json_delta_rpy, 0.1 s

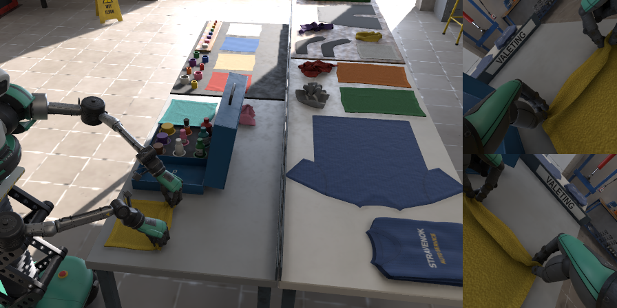R 679 -108 825, 1 1 -100, 96 29 2, 2, tips 16 35 126, 24 52 126, 8 53 126, -10 41 57, -21 41 52. L 681 101 826, 1 0 -100, -96 28 -1, 0, tips 15 -37 125, 25 -49 125, 7 -49 126, -10 -42 56, -22 -42 51. Base. Camera 1071 -1169 2002, -10 81 -58, 99 12 0

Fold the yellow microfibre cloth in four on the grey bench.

{"right": {"position": {"x": -1.2, "y": 0.5, "z": 5.1}, "rotation": {"roll": 0.1, "pitch": -0.5, "yaw": 0.0}, "grip": 0.00, "little": {"little_x": -0.4, "little_y": 1.0, "little_z": -1.1}}, "left": {"position": {"x": -0.9, "y": -0.3, "z": 4.8}, "rotation": {"roll": -0.2, "pitch": -0.3, "yaw": 0.0}}}
